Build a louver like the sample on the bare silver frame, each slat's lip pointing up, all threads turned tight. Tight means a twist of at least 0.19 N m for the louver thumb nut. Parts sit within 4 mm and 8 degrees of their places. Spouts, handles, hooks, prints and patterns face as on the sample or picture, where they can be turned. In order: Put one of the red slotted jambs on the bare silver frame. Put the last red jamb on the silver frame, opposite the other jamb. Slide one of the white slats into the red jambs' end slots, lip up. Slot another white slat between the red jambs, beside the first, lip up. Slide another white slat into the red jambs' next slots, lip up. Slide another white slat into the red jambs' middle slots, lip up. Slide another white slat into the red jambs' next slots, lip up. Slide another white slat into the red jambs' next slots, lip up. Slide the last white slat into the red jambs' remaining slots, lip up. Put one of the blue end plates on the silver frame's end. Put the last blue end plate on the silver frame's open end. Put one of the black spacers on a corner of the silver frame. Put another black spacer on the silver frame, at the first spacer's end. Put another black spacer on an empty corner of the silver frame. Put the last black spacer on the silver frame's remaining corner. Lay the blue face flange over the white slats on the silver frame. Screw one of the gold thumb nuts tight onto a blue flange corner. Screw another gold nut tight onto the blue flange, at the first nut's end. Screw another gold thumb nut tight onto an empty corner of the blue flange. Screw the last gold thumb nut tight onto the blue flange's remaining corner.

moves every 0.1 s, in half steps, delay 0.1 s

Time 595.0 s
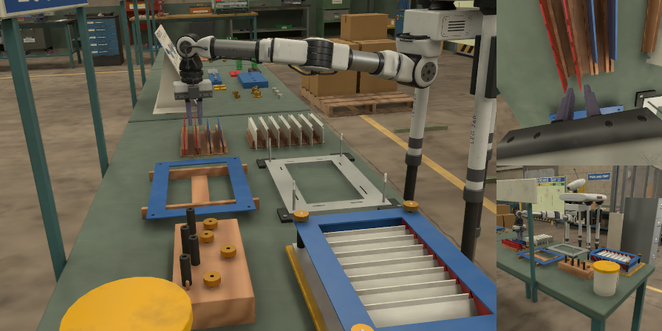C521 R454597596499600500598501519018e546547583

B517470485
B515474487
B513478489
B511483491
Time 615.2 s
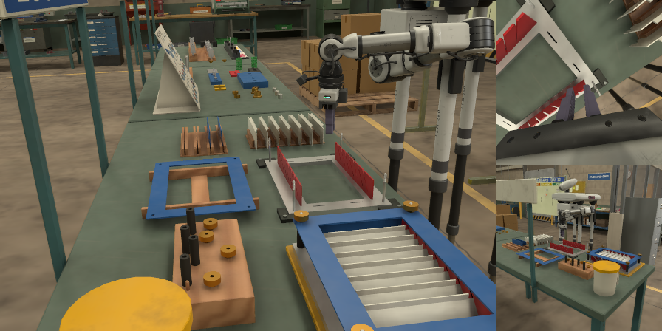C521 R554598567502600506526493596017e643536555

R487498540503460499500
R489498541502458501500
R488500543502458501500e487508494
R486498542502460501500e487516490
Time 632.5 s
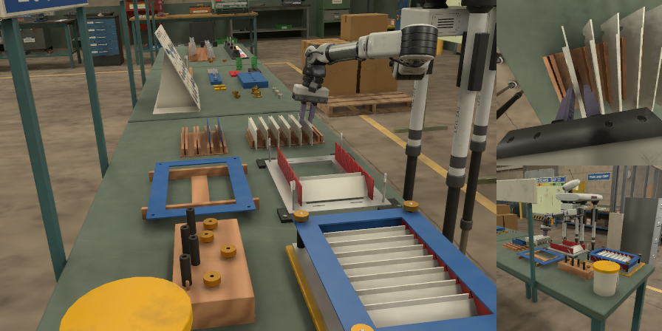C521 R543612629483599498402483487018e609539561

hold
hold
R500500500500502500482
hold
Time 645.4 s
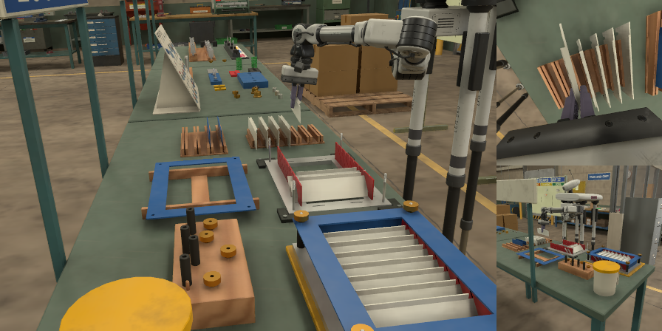C521 R535593623487599500401487497006e609534562

R508500436499534482500
R509504434497534481500
R510504432496536483500
R508502431495536482500
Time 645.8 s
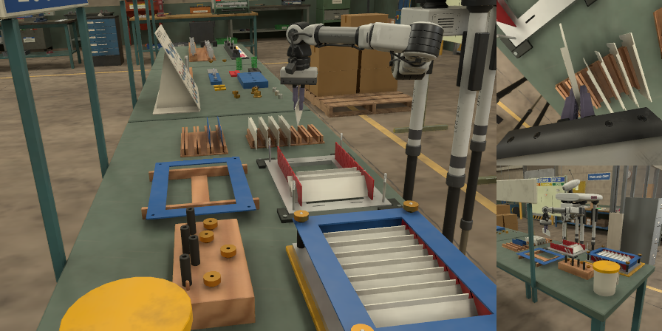C521 R536593610500600500402500521006e612538560

R508502431494534484500
R508502431492534483500
R510502432492536483500
R508500431491536485500
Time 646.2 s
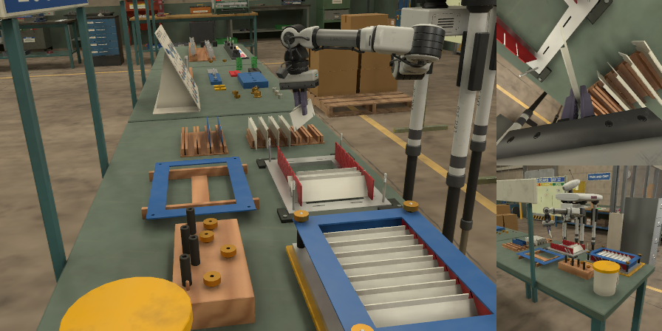C521 R538593596511599494411512544006e613539560

R506502431491536485500
R507502429489534486500e503502499
R506500431489534486500
R506500431486536487500
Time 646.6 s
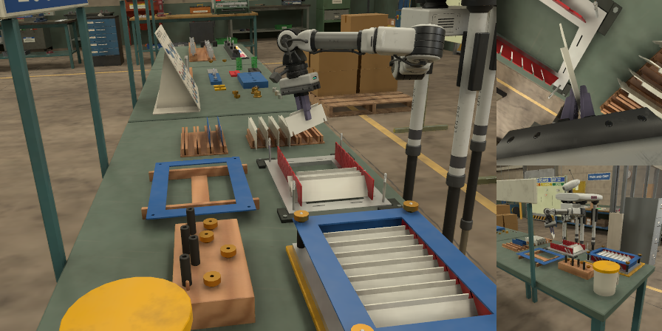C521 R540594581518597484426524563006e614539560

R506500431486536487500
R507500429485536489500
R505500428485534489500
R502500429484536491500
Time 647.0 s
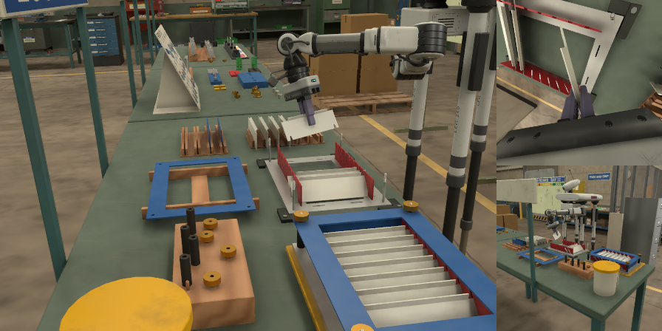C521 R541594567521593470446537576006e615538560

R502500429483536493500
R504500430485536494500
R502500429485534494500
R502502429483534495500
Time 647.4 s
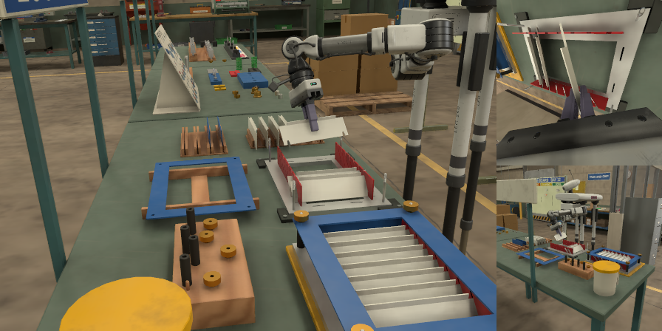C521 R541594553517588455469548582006e619536560

R501506428482534497500
R502514431486530498500
R503524447492518499500
R504530467
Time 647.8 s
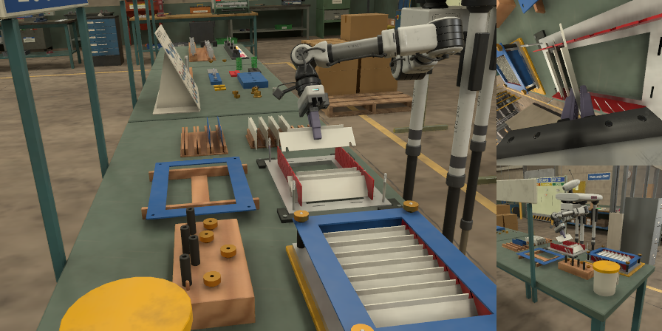C521 R542596538508582443488557581006e625535559

R501522483
R501510492
R501502498
hold
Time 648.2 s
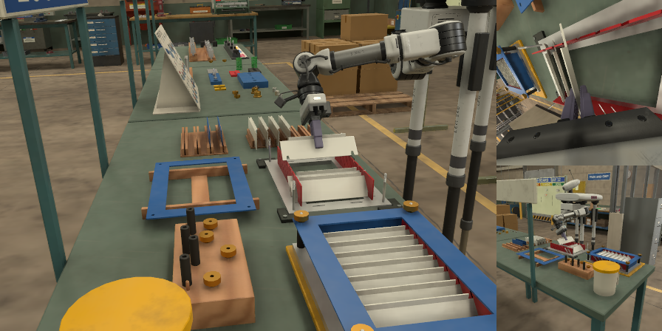C521 R542600535507582443489558581006e627537558

hold
R501506494
R501514487
R503518484
R503516484
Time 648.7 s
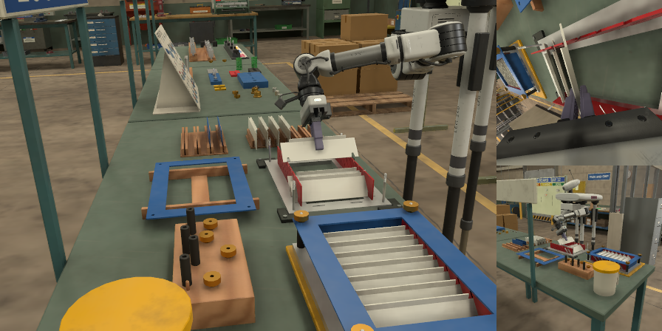C521 R542601534507582443489558581006e627538558

R503516484
R501516483
R502518481
R502518481
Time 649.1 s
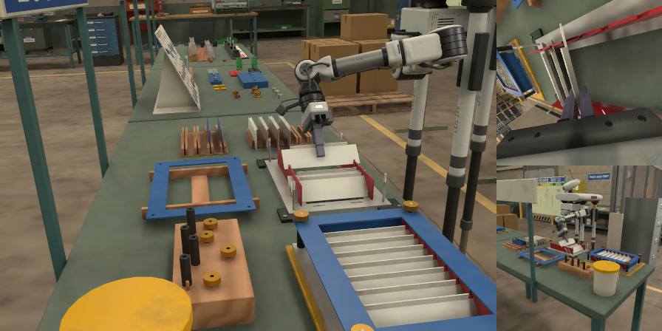C521 R543605530507582443489558581006e627540557

R504520480
R504524476
R504530471
R503532468
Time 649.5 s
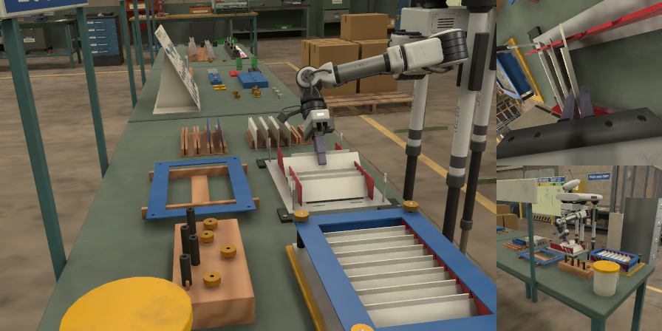C521 R543609526507582443489558581006e628543557

R503526473
R503518482
R501508492
hold
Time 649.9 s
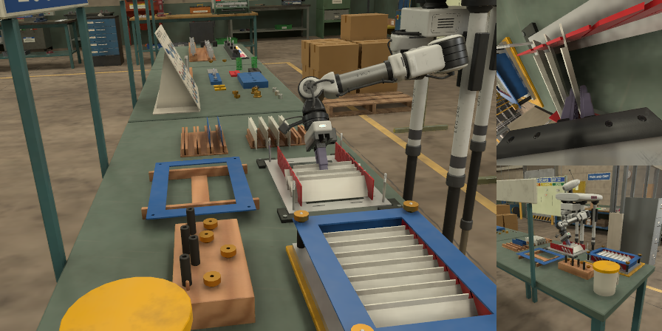C521 R544614520507582443489558581006e628546556

R500500500
hold
hold
R500500500500500500510
R500500500500500500509
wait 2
